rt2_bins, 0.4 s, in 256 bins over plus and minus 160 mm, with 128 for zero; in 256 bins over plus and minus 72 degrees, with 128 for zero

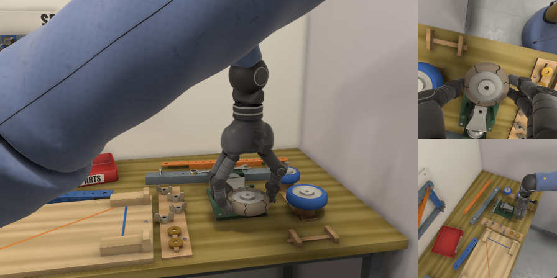R 339 -697 75, 0 0 -100, 0 100 0, 84, tips 0 -56 177, 15 50 178, -15 50 178. Base. Camera -316 -415 434, 91 -28 -30, -30 -95 -2

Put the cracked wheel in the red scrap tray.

0 140 138 162 128 128 126 140 128 128 128 128 128 128 128 128 128 128 128 128
